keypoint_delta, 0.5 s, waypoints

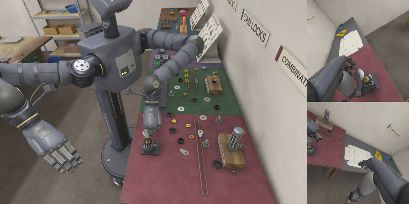R -300 480 314, 0 100 0, 85 0 -53, 96, tips 15 -12 123, 21 106 124, 4 106 125, -13 107 122, -28 104 102. L -57 632 507, -10 100 0, -4 0 100, 21, tips 17 -22 107, 18 -70 108, 6 -45 63, -10 -43 55, -22 -42 51. Camera 753, -3 66 75, 100 5 0

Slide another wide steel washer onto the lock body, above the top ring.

R500500500t500500500r500500500 L500534499500500486499500516t500493498i501509497m500501500r500500500l501500501
